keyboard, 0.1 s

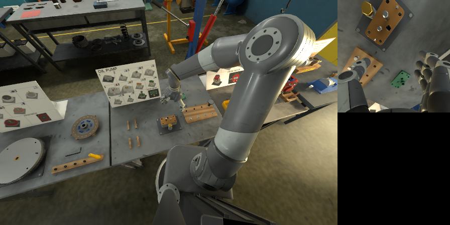R 32 683 461, 0 100 -1, -79 0 61, 125, tips 0 -76 176, 30 73 178, 0 73 178, -30 74 178. Base. Head 8 60. Camera 791, 0 87 50, 100 0 0

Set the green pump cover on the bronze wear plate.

> d8 f3 w20 q8 x3
